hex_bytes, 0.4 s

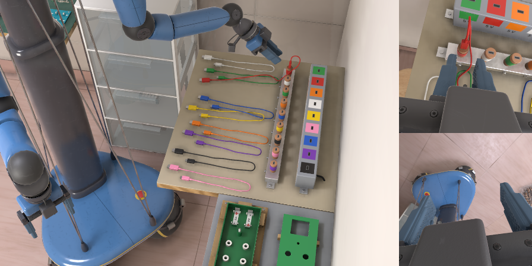R -407 1166 674, 0 100 0, -79 0 -62, 94. L 221 1280 1362, 70 70 -15, -20 -1 -98, 26. Base. Camera 1387, -3 78 63, 100 3 0

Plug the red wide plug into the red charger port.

80080080080080080000069F89A51D8372DA756B85800800800
